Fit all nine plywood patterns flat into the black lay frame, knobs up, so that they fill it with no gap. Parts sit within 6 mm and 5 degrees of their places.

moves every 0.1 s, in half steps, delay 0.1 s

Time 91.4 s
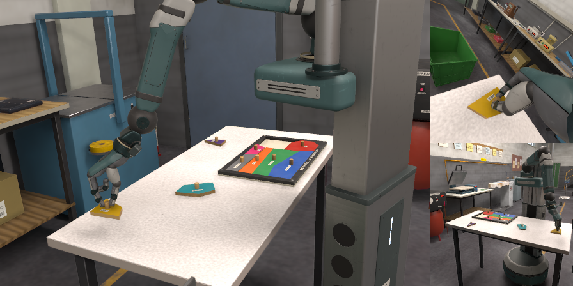C519 R424619505503599490400503498002t515533624i516556626m507544565e488485522

R558488604524482483500m500501498
R560490603525480479500
R564492603525476477500
R564494603523472476500
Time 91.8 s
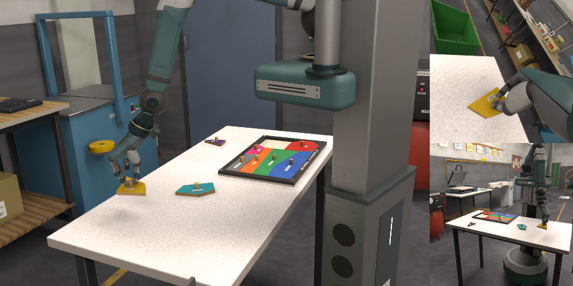C519 R436616527515598508402516487003t515533624i516556626m507545563e490478533

R566494604522470474500
R569494600518468473500
R571494601516466471500
R573496599512464470500
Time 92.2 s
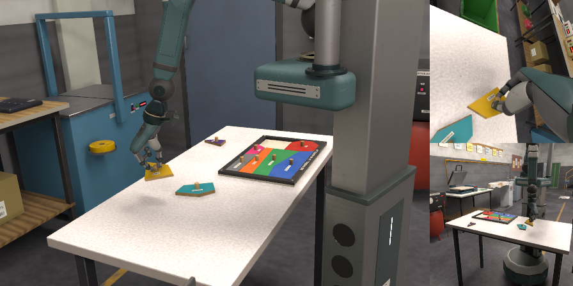C519 R451615548528592527412536469003t515533624i516556626m507545562e493473544

R575496598509462469500
R577496598504462470500
R582498597500462469500
R582500595494462470500
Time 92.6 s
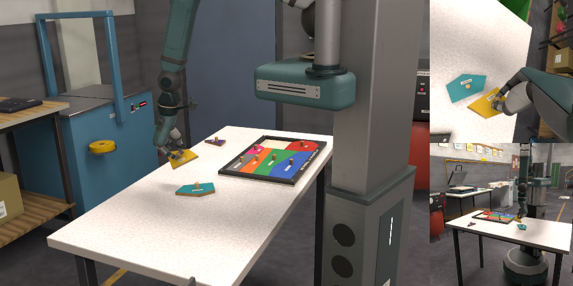C519 R467613569537583541433555450003t515533624i516556626m507545562e497472557

R583502591489464473500
R585502590485466474500
R588502588480466477500
R588504586477468481500
